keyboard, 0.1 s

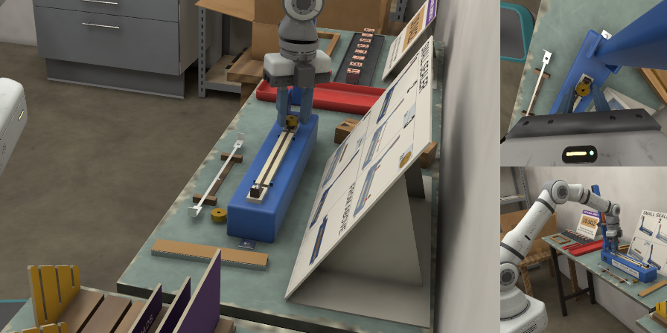R 98 506 1133, -1 100 0, 95 1 31, 33. Base. Camera 592, 2 47 88, 100 -4 0

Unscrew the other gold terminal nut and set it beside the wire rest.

> a1 w1 e13 z7
